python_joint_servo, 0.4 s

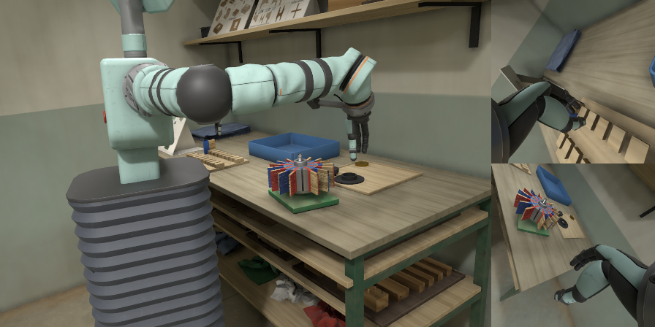R joints 20 90 -14 98 131 -71 -17, 439 -419 1069, 0 1 -100, 71 70 0, 52, tips 13 7 105, 17 72 105, 4 72 105. L joints 8 83 -18 85 74 -92 119, 368 665 949, -4 0 -100, -10 -99 1, 16, tips 12 -25 105, 18 -53 105, 3 -53 105. Torso joints 318. Base. Camera -17 -1131 1286, 26 93 -27, 95 -29 -8
right.servo_j([0.346, 1.562, -0.251, 1.704, 2.289, -1.233, -0.296])
right.gripper.move(0.052)
right.move_thumb(0.013, 0.007, 0.105)
right.move_index(0.017, 0.072, 0.105)
right.move_middle(0.004, 0.072, 0.105)
left.servo_j([0.146, 1.456, -0.310, 1.479, 1.293, -1.602, 2.075])
left.gripper.move(0.016)
left.move_thumb(0.012, -0.025, 0.105)
left.move_index(0.018, -0.053, 0.105)
left.move_middle(0.003, -0.053, 0.105)
torso.move(0.318)
base.move(0.000, 0.000, 0.000)

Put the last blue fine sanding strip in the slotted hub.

right.gripper.move(0.053)
left.servo_j([0.312, 1.349, -0.345, 1.077, 1.281, -1.664, 2.126])
left.gripper.move(0.015)
